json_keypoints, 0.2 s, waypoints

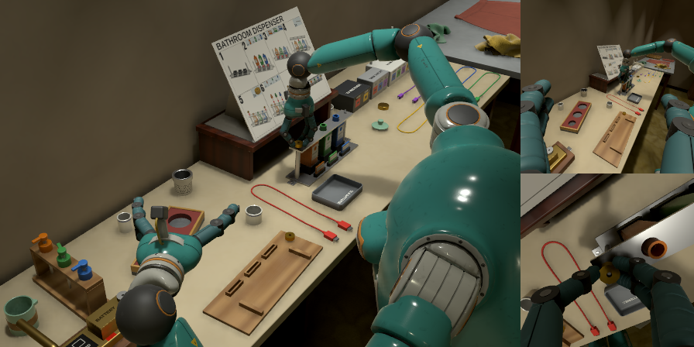R 486 -506 129, 0 -1 -100, -68 -74 1, 14, tips 0 -16 145, 12 14 146, -12 17 147. L 428 258 422, 28 -96 -7, -96 -29 5, 126, tips 0 75 145, 12 -74 147, -12 -74 147. Base. Camera 50 903 969, 31 -78 -54, -93 -37 0
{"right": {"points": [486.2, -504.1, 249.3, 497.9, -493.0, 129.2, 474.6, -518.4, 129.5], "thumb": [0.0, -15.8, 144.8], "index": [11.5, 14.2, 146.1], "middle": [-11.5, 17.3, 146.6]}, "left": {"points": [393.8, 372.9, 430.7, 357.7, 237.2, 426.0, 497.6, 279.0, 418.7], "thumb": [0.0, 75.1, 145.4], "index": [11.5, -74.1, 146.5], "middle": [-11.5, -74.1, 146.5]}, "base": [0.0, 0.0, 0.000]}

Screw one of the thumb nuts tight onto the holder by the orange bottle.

{"right": {"points": [485.6, -503.4, 250.3, 495.6, -501.5, 130.3, 476.1, -508.0, 130.3], "thumb": [0.0, 7.8, 132.9], "index": [11.5, -3.5, 138.2], "middle": [-11.5, -2.9, 138.5]}, "left": {"points": [393.3, 373.5, 430.3, 357.3, 237.8, 425.7, 497.1, 279.6, 418.3]}, "base": [-0.2, 0.1, 0.000]}
